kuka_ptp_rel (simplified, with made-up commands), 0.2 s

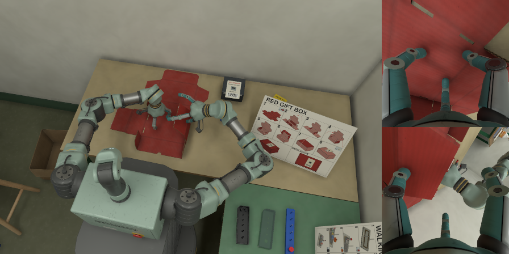R joints 64 46 -64 99 -86 61 119, 526 -74 939, 11 84 -53, 7 53 85, 142, tips 0 -80 147, 71 41 146, -71 41 146. L joints 75 15 -87 76 -136 103 89, 551 55 777, 0 0 -100, 49 87 0, 81, tips 0 46 146, 45 -24 146, -42 -24 146. Torso joints 313. Base. Camera -200 -277 2163, 47 10 -88, 21 -98 0

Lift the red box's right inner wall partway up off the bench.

R: PTP_REL {A1 -0.70, A2 2.44, A3 0.96, A4 -1.13, A5 2.39, A6 2.01, A7 -4.51}
R: GRIP(141.6)
L: GRIP(82.9)
